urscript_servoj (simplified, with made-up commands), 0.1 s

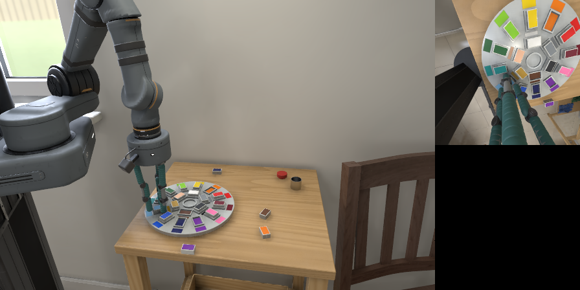R joints -61 109 34 137 -4 11 -143, 308 -58 37, 0 0 -100, 100 7 0, 29. Torso joints 760. Base. Camera 307 -753 500, 22 89 -41, 97 -26 -4
servoj([-1.0620, 1.9090, 0.5872, 2.3955, -0.0725, 0.1845, -2.5035])
rq_move(197)
set_torso([0.760])
set_base([0.000, 0.000, 0.0000])

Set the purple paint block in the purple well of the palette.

servoj([-0.9932, 1.8873, 0.5358, 2.3585, -0.0623, 0.2941, -2.5719])
set_base([0.000, 0.000, 0.0001])
